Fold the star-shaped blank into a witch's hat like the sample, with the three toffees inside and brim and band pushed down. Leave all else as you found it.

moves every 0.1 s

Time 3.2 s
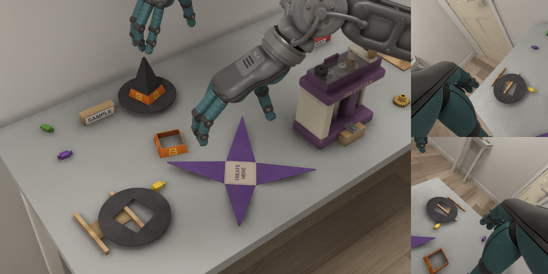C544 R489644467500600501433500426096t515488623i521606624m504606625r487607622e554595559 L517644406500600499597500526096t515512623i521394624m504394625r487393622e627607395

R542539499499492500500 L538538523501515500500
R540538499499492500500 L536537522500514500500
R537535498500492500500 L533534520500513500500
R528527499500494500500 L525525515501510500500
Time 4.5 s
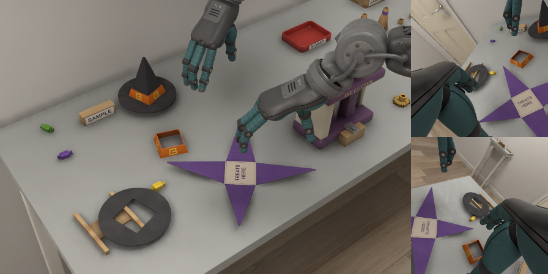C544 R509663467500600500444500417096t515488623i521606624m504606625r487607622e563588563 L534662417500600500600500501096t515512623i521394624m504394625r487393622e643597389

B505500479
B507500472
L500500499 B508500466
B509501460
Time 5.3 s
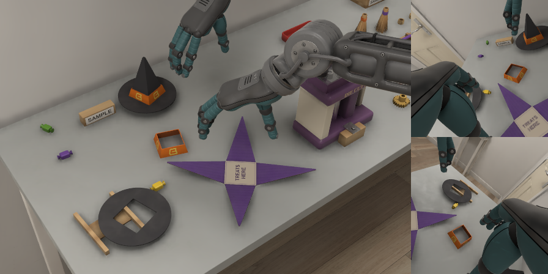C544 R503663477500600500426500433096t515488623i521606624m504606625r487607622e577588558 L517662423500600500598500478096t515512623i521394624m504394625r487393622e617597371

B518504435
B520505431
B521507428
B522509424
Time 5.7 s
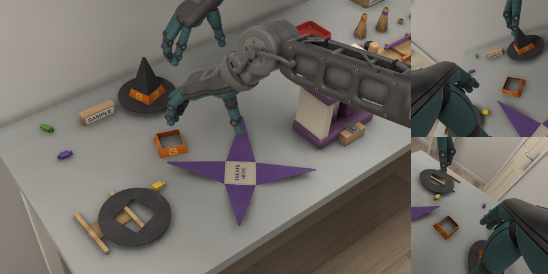C544 R499663485500600500414500449096t515488623i521606624m504606625r487607622e589588549 L502662429500600500591500459096t515512623i521394624m504394625r487393622e590597357

B523511421
B523513419
B523515417
B523517415
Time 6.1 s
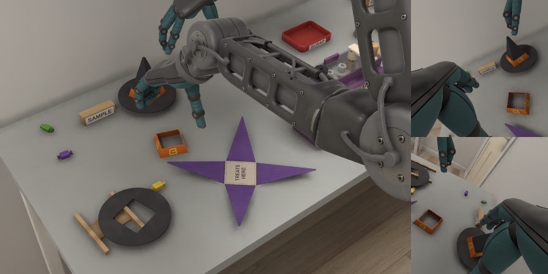C544 R498663491500600500405500468096t515488623i521606624m504606625r487607622e600588533 L489662436500600500580500441096t515512623i521394624m504394625r487393622e555597347

B523518414
B522520414
B521522413
B519523413
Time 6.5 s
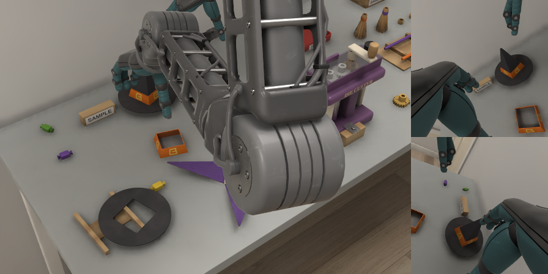C544 R499663496500600500400500496096t515488623i521606624m504606625r487607622e609588510 L475662446500600500560500420096t515512623i521394624m504394625r487393622e517597342

B517523414
L501500500 B515524416
B513524418
B511524420
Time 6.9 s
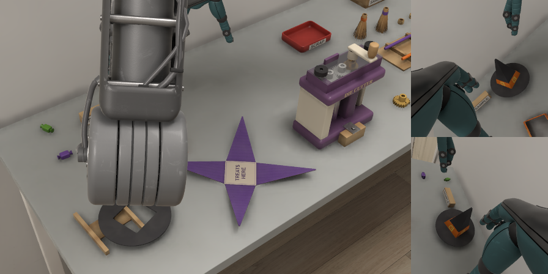C544 R503663498500600500402500522096t515488623i521606624m504606625r487607622e613588484 L467662455500600500538500408096t515512623i521394624m504394625r487393622e482597344

B509523422
B507522425
B506520429
B504519433
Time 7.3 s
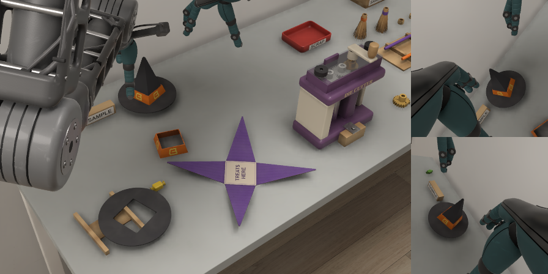C544 R509663497500600500410500543096t515488623i521606624m504606625r487607622e613588459 L464662463500600500516500401096t515512623i521394624m504394625r487393622e454597351

B502518437
B502516441
B501514446
B500512452
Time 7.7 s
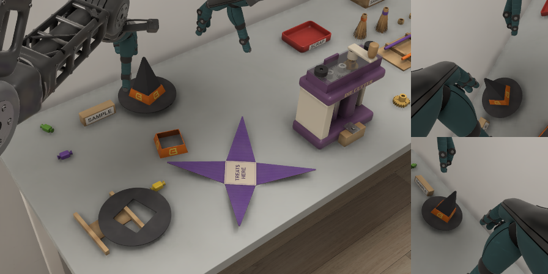C544 R514663494500600500418500557096t515488623i521606624m504606625r487607622e610588438 L465662469500600500501500400096t515512623i521394624m504394625r487393622e435597361

B500511457
B499509463
B499507469
B500506475
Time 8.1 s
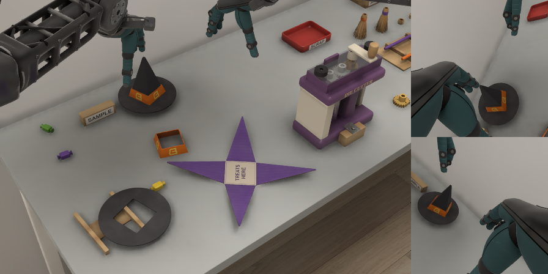C544 R519663491500600500426500567096t515488623i521606624m504606625r487607622e607588425 L467662472500600500487500401096t515512623i521394624m504394625r487393622e424597368

B500505480
B499503487
B499501493
hold
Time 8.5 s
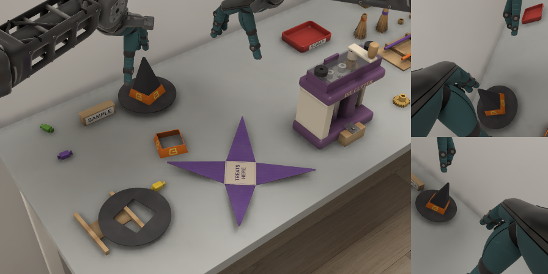C544 R521663490500600500429500570096t515488623i521606624m504606625r487607622e606588420 L468662473500600500483500401096t515512623i521394624m504394625r487393622e421597371

hold
hold
hold
Lm500502500
Li498500500m500519499r500511501
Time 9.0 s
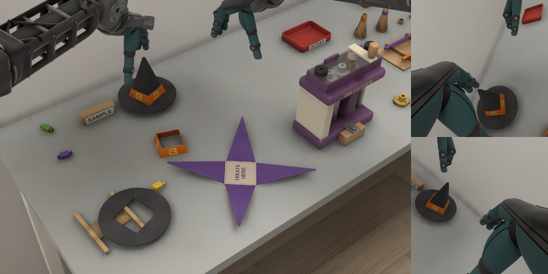C544 R521663490500600500429500570096t515488623i521606624m504606625r487607622e606588420 L468662474500600500483500401096t515512623i521394624m504395625r487393622e421597371

Li496500500m500544485r500542494
Li495500500m502555462r502563467
Lm502541456r503551448
Li498500500m502517469r503523456
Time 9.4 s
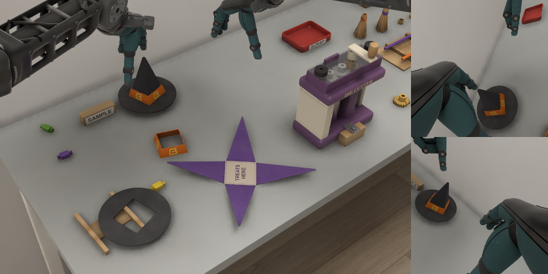C544 R521663490500600500429500570096t515488623i521606624m504606625r487607622e606588420 L468662474500600500483500401072t515512623i516396624m506455585r490460581e421597371

hold
Lm500501494r500500492
Lt500499500i500501500m500500496r500499496
L501502496500498501500t500488501i500511501
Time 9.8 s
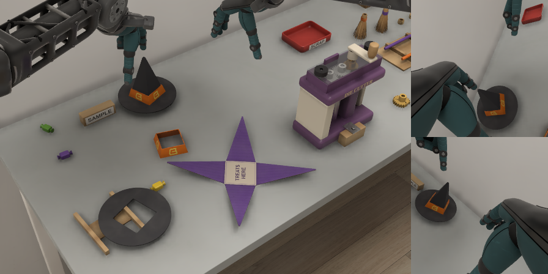C544 R521663490500600500429500570096t515488623i521606624m504606625r487607622e606588420 L468662474500600500483500401070t515511623i516396624m506456575r490460567e421597371

L504505490499495503500t500486501i500512501
L508510479498489505500t500485501i500515501
L511515469497483506500t500487500i500514500
L513519460497478506500t500487500i500513500
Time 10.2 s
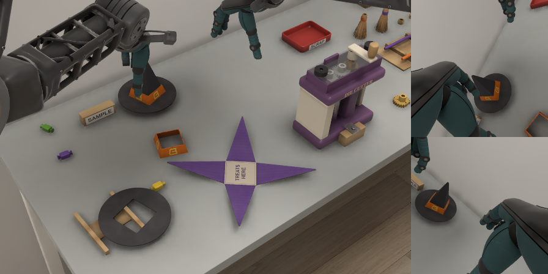C544 R521663490500600500429500570096t515488623i521606624m504606625r487607622e606588420 L471667463493600496503496400041t515492624i516416625m506456575r490459566e432597363

L513521457497474504500t500487500i500512500e556485467
L513523456499472502500t500488500i500512500e553481472
L511524456500471500500t500490500i500512500e547480477
L510526456502472498500t500491500i500505500e540480482
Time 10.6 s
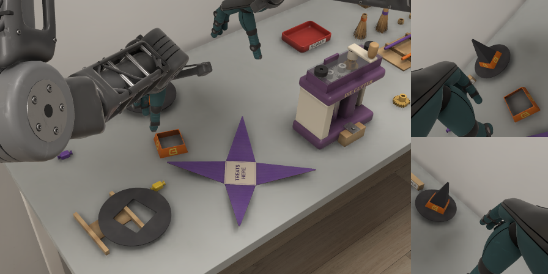C544 R521663490500600500429500570096t515488623i521606624m504606625r487607622e606588420 L476677444495600492543495410020t515478624i516430625m506456575r490459566e454589350

L507527457503474498500t500498500i500504500e531481486
L506527458504477498500t500497500i499502500e522485491
L504527460505481498500t500497499i500505499m500500499r500500499
L502523467505486499500t501486496i501514496m500500497r500500497
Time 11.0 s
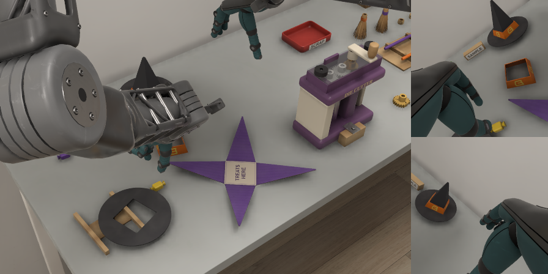C544 R521663490500600500429500570096t515488623i521606624m504606625r487607622e606588420 L478689427500600498568499427013t515474624i516434625m506456574r490459566e464583346

L501516477503490499500t500495499i500506499m500500499r500500499
L501509488t501490498i501509498m500500498r500500498
L500504496500498500500t499507502i499492502m500500502r500500502
Li499492502
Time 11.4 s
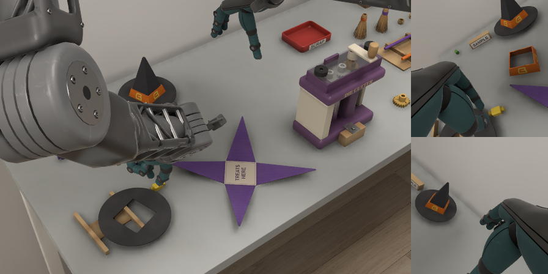C544 R521663490500600500429500570096t515488623i521606624m504606625r487607622e606588420 L478692422500600500573500432006t515468623i516439624m506456573r490460565e465582346

hold
hold
L500502501
L501504503500501500500
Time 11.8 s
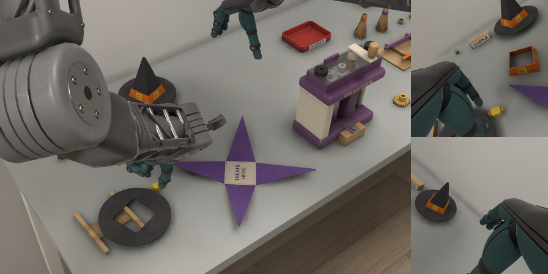C544 R521663490500600500429500570096t515488623i521606624m504606625r487607622e606588420 L478693423500600500573500432014t515474624i515433625m506456574r490459566e466582346

L502508506e496509507
L503512508500501500500e491515510
L501514508e491515511
L501514504500501500500
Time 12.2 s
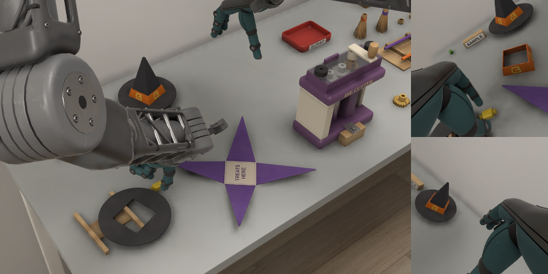C544 R521663490500600500429500570096t515488623i521606624m504606625r487607622e606589420 L479698426500600500572500431014t515474624i515433625m506456574r490459566e463587350

L501513501
L501511500
L500506501
L500502500
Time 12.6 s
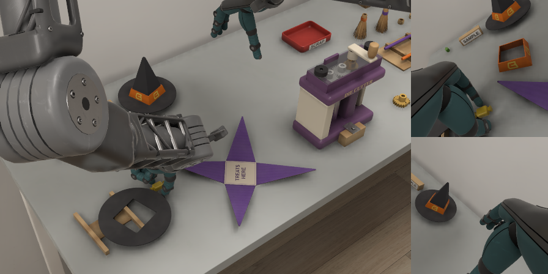C544 R521663490500600500429500570096t515488623i521606624m504606625r487607622e606588420 L479701426500600500572500430014t515474624i515434625m506456574r490459566e463590352

hold
Li500498500
Lt501499500i500500501
Lt500495500i500504500
hold
Lt500496500i501506500
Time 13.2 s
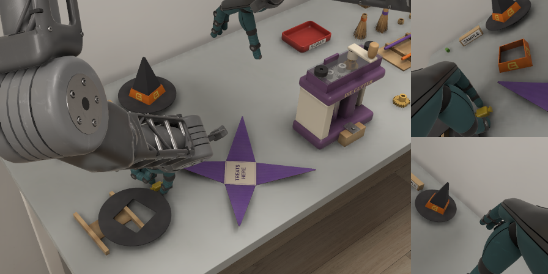C544 R521663490500600500429500570096t515488623i521606624m504606625r487607622e606588420 L479701426500600500572500430009t515470624i515436626m506456574r490459566e463590352

Lt500496500i501506500
Lt500496500i501506500
Lt500496500i500506499
Lt500496500
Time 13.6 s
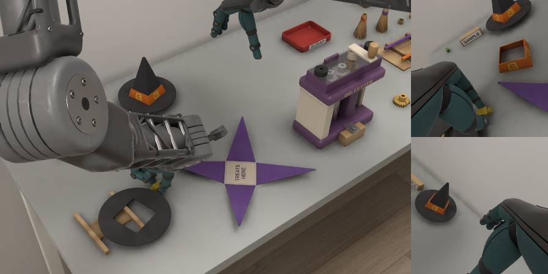C544 R521663490500600500429500570096t515488623i521606624m504606625r487607622e606588420 L479701426500600500572501430003t515466625i515440626m506456574r490459566e463590352

Lt500498499i501506498
Lt501493498i502510497m500500498r500500498
Lt501488496i502514495m500500497r500500497
Lm500500497
Lt501487496i502513496m500500497r500500497
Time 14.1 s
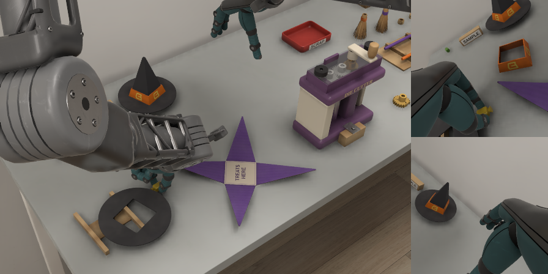C544 R521663490500600500429500570096t515488623i521606624m504606625r487607622e606588420 L479701426500600500572500430002t515466624i516442625m506456572r490459564e463590352

Lm500500497r500500497
Lm500500497
Lm500500497r500500497
L501498499
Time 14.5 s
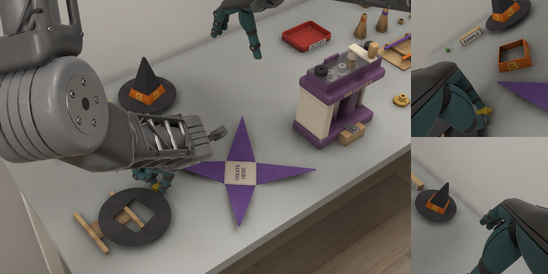C544 R521663490500600500429500570096t515488623i521606624m504606625r487607622e606588420 L479701426500600500572500430002t515466624i516442626m506456568r490459560e463590352

L502493499m500500497r500499497
L509488502500504500500
L519485506500509500500m500500497r499499498
L533487511500514500500
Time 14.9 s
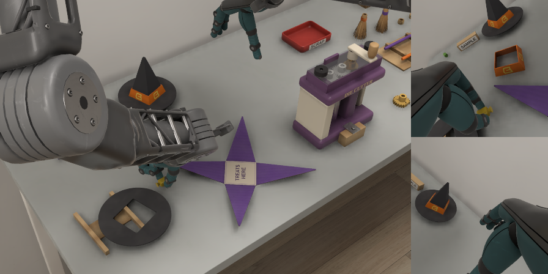C544 R521663490500600500429500570096t515488623i521606624m504606625r487607622e606588420 L483697427500600500567500426002t515466624i516442626m506456565r490458557e463588350

L545492514500520500500m500499497r500499498e503507508
L553496516500523500500e496515516
L555498517500524500500e499517519
L554498517500524499500
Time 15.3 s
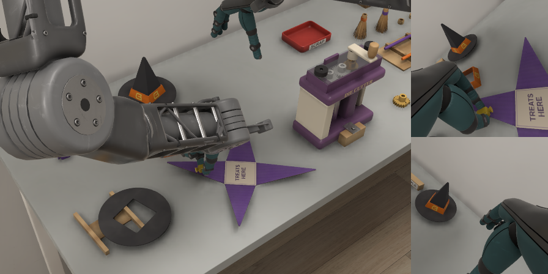C544 R521663490500600500429500570096t515488623i521606624m504606625r487607622e606588420 L504695433499600500541500409003t515466624i516442626m506455563r490457556e464593356

L552498516500523499500
L542498513501519499500
L530499509501513499500
L517499504500507499500
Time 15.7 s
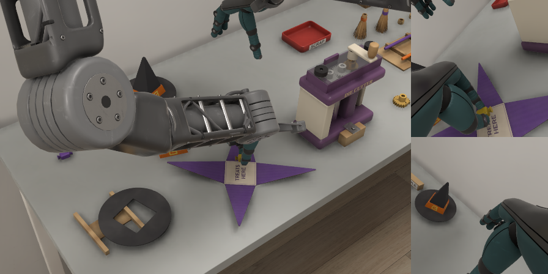C544 R521663490500600500429500570096t515488623i521606624m504606625r487607622e606588420 L523694439500600501514501401003t515466624i516442626m506455563r490457555e468597362

hold
hold
hold
hold
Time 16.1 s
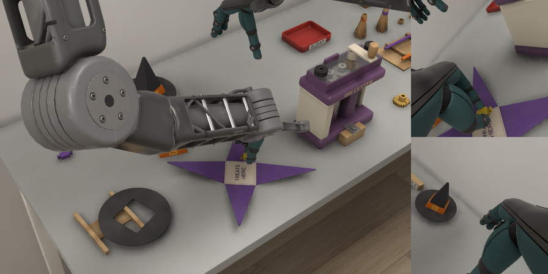C544 R521663490500600500429500570096t515488623i521606624m504606625r487607622e606588420 L524694439500600500512500401003t515466624i516442626m506455563r490457555e469597363

L500505500
L500510500
L499513500
L499514500
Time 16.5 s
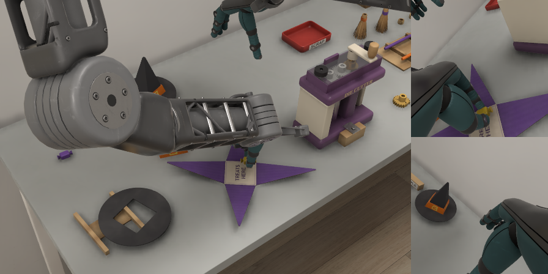C544 R521663490500600500429500570096t515488623i521606624m504606625r487607622e606588420 L524697439500600500512500401003t515466624i516442626m506455563r490457555e469598365

L500512500
L500509500500501500500
hold
hold
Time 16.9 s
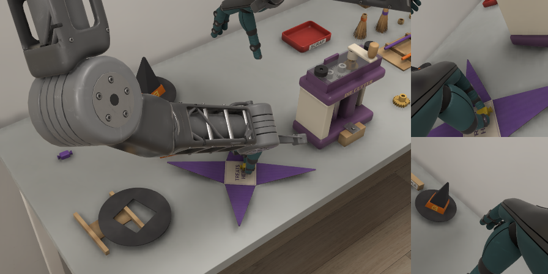C544 R521663490500600500429500570096t515488623i521606624m504606625r487607622e606588420 L524701439500600500511500401003t515466624i516442626m506455563r490457555e469600367

hold
hold
L500501500t500493498i501507498
Lt500499500i500501500
L500495500t500502500i500498500
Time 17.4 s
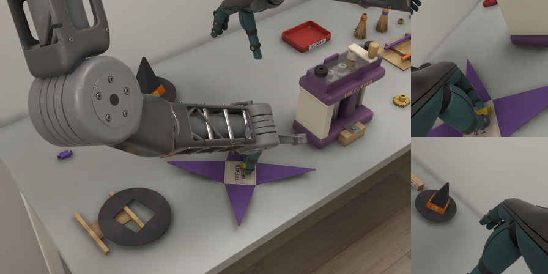C544 R521663490500600500429500570096t515488623i521606624m504606625r487607622e606588420 L524701439500600500511500401004t515467625i516441626m506455563r490457555e469600367

L499488500t500504500i499496500
L492482501500498500500t500509499i499490499m500500502r500501502
L482481501500496500500t500520499i499479499m500501505r500501505
L467486502500494500500t500515500i500483500m500502508r500503506
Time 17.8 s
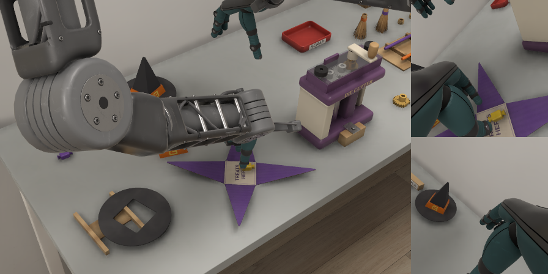C544 R521663490500600500429500570096t515488623i521606624m504606625r487607622e606588420 L519694439501600500515500401025t515481624i515426625m506455566r490459559e467597362

L454492503500492501500m500500506r500502506
L445497504500490501500m500500506r500501505
L442499504500489500500m500500504r500500504
L441501505500489500500
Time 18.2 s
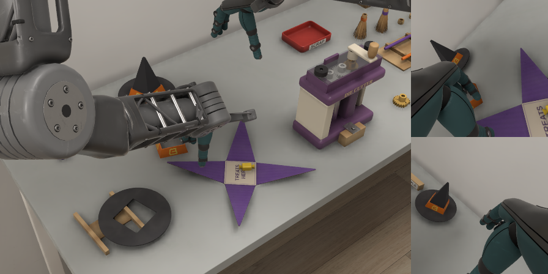C544 R521663490500600500429500570096t515488623i521606624m504606625r487607622e606588420 L495692441500600500529500404033t515486624i515421626m506456573r490460565e458594356

L441501505500489500500e475496494
L441500505500489500500e475496495
L440500504500489501500e476496496
L441500504500489501500e478496497
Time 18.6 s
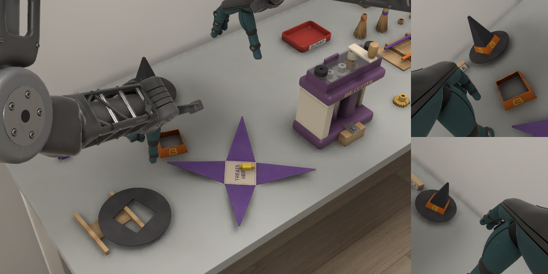C544 R521663490500600500429500570096t515488623i521606624m504606625r487607622e606588420 L470692443500600500544500410032t515486624i515420626m506456574r490460566e447593354

L442500504500489500500e478496499
L441500505500489500500e478497500
L441501505500489501500e479497502
L444500505500490501500
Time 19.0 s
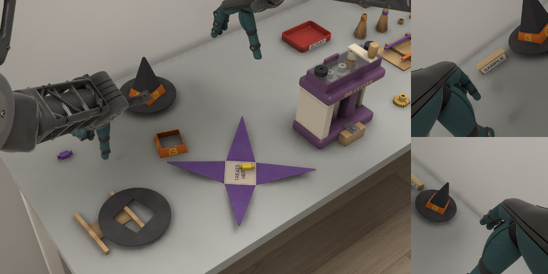C544 R521663490500600500429500570096t515488623i521606624m504606625r487607622e606588420 L445692445500600500558500419032t515486624i515420626m506456574r490460566e438591354

L449500503500490500500
L460500502500492500500
L474500502500495500500
L488500501
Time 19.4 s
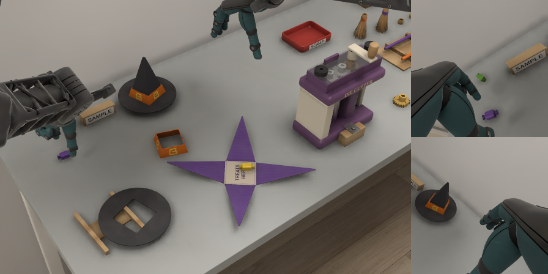C544 R521663490500600500429500570096t515488623i521606624m504606625r487607622e606588420 L430692447501600500566500425032t515486624i515420626m506456574r490460566e432590355

hold
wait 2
L500500500
hold
L500502501t500495500i500505500
